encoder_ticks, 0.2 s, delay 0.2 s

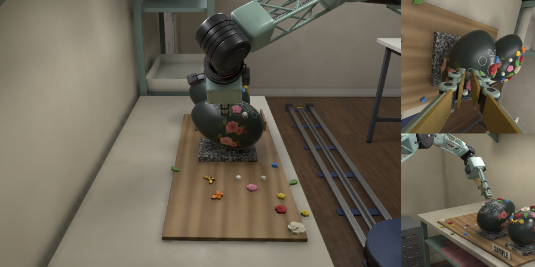R joints -30 65 44 -38 100 34, 933 294 1075, -5 -73 -68, 2 -68 73, 13. Torso joints 149. Base. Camera 965 1257 1446, 4 -90 -43, -100 -4 -1
1701,2783,2552,1617,3181,2429,13,149,0,0,2048

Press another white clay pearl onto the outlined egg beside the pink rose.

1704,2784,2571,1601,3172,2439,10,149,0,0,2048
